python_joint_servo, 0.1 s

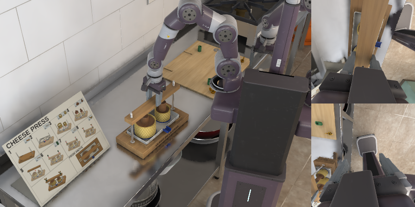R joints -47 7 18 114 0 40 47, 282 48 299, 0 0 -100, 0 -100 0, 94. L joints 101 10 38 110 2 20 -126, 4 493 194, 1 3 -100, -39 -92 -3, 44. Torso joints 821. Base. Camera -1354 89 1361, 74 21 -64, 28 -96 0
right.servo_j([-0.813, 0.130, 0.321, 1.985, 0.000, 0.706, 0.813])
right.gripper.move(0.094)
left.servo_j([1.764, 0.176, 0.667, 1.922, 0.039, 0.349, -2.205])
left.gripper.move(0.044)
torso.move(0.821)
base.move(0.000, 0.000, 0.000)

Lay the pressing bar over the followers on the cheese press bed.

right.servo_j([-0.813, 0.129, 0.322, 1.986, 0.000, 0.706, 0.813])
left.servo_j([1.764, 0.190, 0.675, 1.917, 0.033, 0.338, -2.200])
left.gripper.move(0.034)
